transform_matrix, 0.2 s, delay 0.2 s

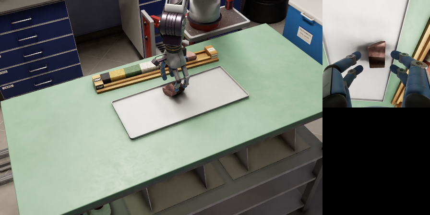R 732 -375 66, 0 0 -100, -99 -15 0, 65, tips 19 -41 146, 18 40 146, -18 41 146, -18 -41 146. Camera 1713 -820 945, -68 26 -69, 40 91 -4
matrix: 0.148 -0.989 -0.001 0.732 -0.989 -0.148 0.004 -0.375 -0.004 0.000 -1.000 0.066; gripper: 0.065; thumb: 0.019 -0.041 0.146; index: 0.018 0.040 0.146; middle: -0.018 0.041 0.146; ring: -0.018 -0.041 0.146

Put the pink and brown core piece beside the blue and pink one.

matrix: 0.150 -0.989 0.001 0.733 -0.989 -0.150 -0.002 -0.374 0.002 -0.001 -1.000 0.057; gripper: 0.060; thumb: 0.019 -0.037 0.146; index: 0.018 0.036 0.146; middle: -0.018 0.036 0.146; ring: -0.018 -0.036 0.146
